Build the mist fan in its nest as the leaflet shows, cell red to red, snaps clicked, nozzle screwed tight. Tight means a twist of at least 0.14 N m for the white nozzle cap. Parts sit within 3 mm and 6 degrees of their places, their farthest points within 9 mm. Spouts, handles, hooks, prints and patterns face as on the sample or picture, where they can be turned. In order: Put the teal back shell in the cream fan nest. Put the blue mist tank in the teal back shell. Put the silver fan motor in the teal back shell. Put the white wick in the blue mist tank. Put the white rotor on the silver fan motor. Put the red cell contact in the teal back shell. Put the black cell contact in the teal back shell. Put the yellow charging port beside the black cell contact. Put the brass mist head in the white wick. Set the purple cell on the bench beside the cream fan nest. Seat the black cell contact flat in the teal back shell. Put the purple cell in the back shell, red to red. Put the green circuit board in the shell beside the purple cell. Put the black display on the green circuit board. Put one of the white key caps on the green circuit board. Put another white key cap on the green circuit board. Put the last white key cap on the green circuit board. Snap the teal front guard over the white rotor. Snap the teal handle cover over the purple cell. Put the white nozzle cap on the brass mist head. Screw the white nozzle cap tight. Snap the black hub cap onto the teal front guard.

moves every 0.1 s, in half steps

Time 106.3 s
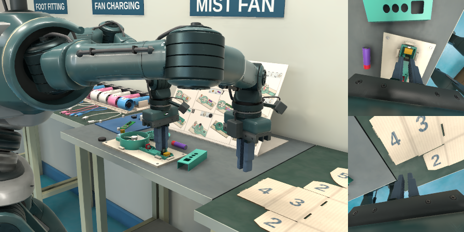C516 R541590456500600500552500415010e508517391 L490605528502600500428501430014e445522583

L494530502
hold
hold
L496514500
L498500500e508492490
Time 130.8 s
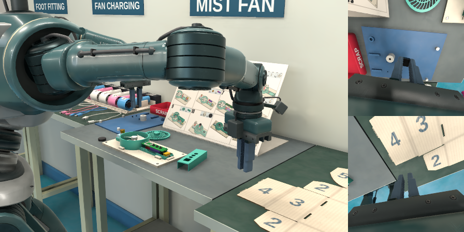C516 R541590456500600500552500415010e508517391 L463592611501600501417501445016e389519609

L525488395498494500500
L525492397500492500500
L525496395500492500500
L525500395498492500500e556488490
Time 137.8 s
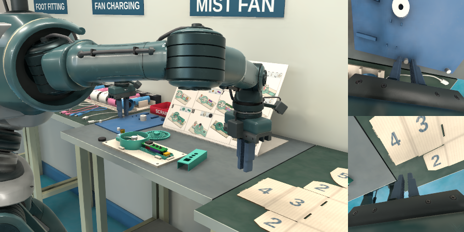C516 R541590456500600500552500415010e508517391 L445609639501600500428500430021e382525610

hold
hold
L500500500500500500486
hold
hold
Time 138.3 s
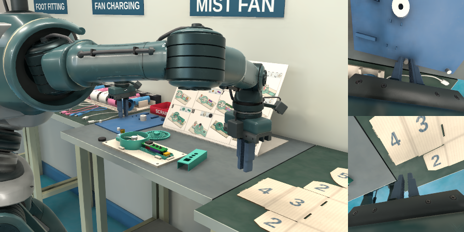C516 R541590456500600500552500415010e508517391 L445609639501600500428500430011e382525610

hold
hold
hold
L502484498
L504466492
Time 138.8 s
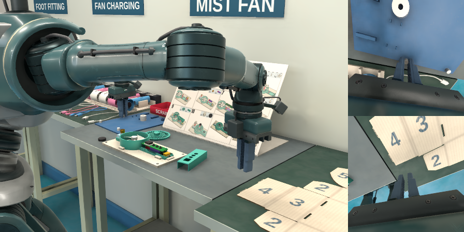C516 R541590456500600500552500415010e508517391 L445608639501600500428500430010e382525610

L511452470
L520446443
L527454423
L531468411
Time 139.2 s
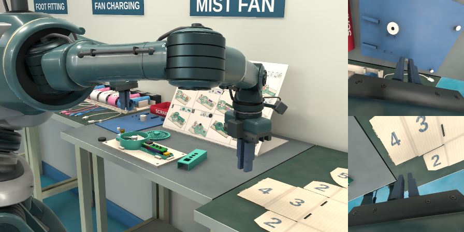C516 R541590456500600500552500415010e508517391 L449598628501600500428501430010e379522609

L535478407e520486501
L537484403e530484501
L535490403e532488501
L535494403e542488499
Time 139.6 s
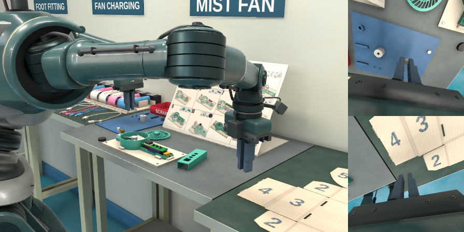C516 R541590456500600499552500415010e508517391 L457594607500600501428501430010e384519610

L535496403
L535496403
L537498403
L535502403
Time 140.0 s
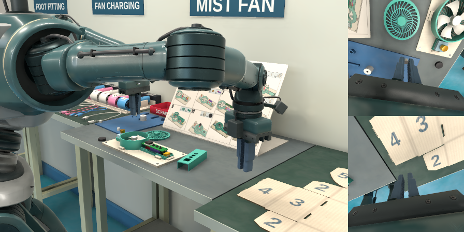C516 R541590456500600500552500415010e508518391 L465593586500600501428501430010e396517609

L535502403
L537500403
L537502401e583490473
L535506403
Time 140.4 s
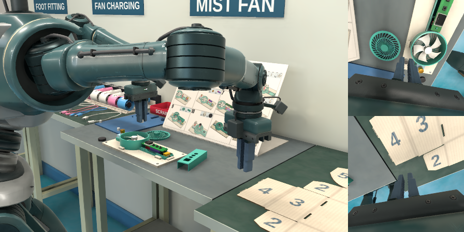C516 R541590456500600500552500415010e508517391 L472594565500600501428501430010e413515604

L535506405
L535508405
L535514407
L531518417
